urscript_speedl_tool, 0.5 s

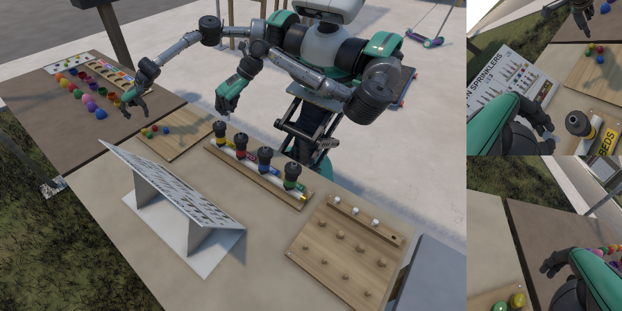R -425 593 792, -1 100 0, -100 -1 -2, 59, tips 15 10 125, 24 84 126, 7 84 125, -10 40 66, -22 39 59. L -33 485 660, 1 100 1, 94 -1 34, 8, tips 15 -35 124, 24 -56 125, 6 -58 125, -10 -41 60, -22 -41 55. Base. Camera 699, -3 73 68, 100 3 0

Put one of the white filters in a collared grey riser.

speedl(in_tool([0.000, 0.000, 0.000, 0.00, 0.00, 0.00]), a=5) # right
rq_move(98) # right
set_thumb([0.000, 0.000, 0.000]) # right
set_index([0.000, 0.000, 0.000]) # right
set_middle([0.000, 0.000, 0.000]) # right
set_ring([0.000, 0.000, 0.000]) # right
set_little([0.000, 0.000, 0.000]) # right
speedl(in_tool([0.065, -0.043, 0.007, 0.01, 0.00, 0.15]), a=5) # left
rq_move(255) # left
set_thumb([0.000, 0.000, 0.000]) # left
set_index([0.000, 0.000, 0.000]) # left
set_middle([0.000, 0.000, 0.000]) # left
set_ring([0.000, 0.000, 0.000]) # left
set_little([0.000, 0.000, 0.000]) # left
set_base([0.000, 0.000, 0.000])
